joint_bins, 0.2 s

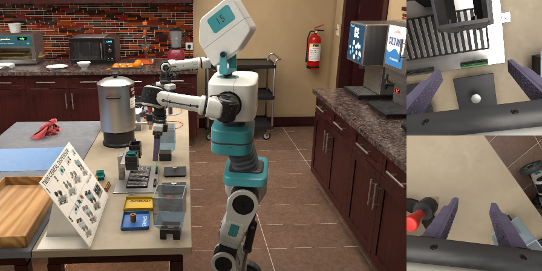R joints 120 65 -123 89 -77 85 -33, 470 -432 1009, 0 1 -100, -79 61 0, 62. L joints 100 6 -111 95 91 -70 100, 426 -20 906, 11 1 -99, 20 -98 1, 128. Torso joints 398. Base. Camera -143 2013 1713, 15 -93 -32, -99 -16 0

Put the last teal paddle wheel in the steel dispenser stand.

128 130 128 126 127 129 124 123 129 129 130 129 129 126 128 255 128 128 128 128
